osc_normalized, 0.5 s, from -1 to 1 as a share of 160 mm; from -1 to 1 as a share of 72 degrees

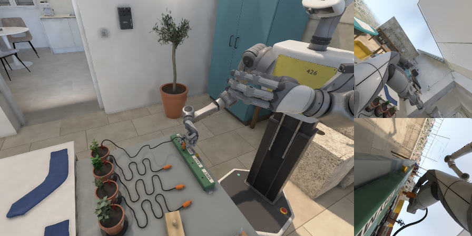R 473 -298 80, 94 23 -25, -23 97 2, 3, tips 17 37 122, 19 65 123, 7 48 67, -11 47 60. L 571 26 614, 13 -98 12, -98 -15 -15, 104, tips 9 10 133, 25 -112 135, 7 -113 135, -11 -113 131. Base. Camera 960 249 777, -51 -64 -58, -79 62 2

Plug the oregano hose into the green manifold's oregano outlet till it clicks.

[-0.001, 0.000, -0.104, 0.008, 0.019, 0.003, 1.00, 0.000, 0.000, 0.000, 0.000, 0.000, 0.000, 0.000, 0.000, 0.000, 0.000, 0.000, 0.000, 0.000, 0.000, 0.000, 0.000, 0.000, 0.000, -1.00, 0.000, 0.000, 0.000, 0.000, 0.000, 0.000, 0.000, 0.000, 0.000, 0.000, 0.000, 0.000, 0.000, 0.000, 0.000]
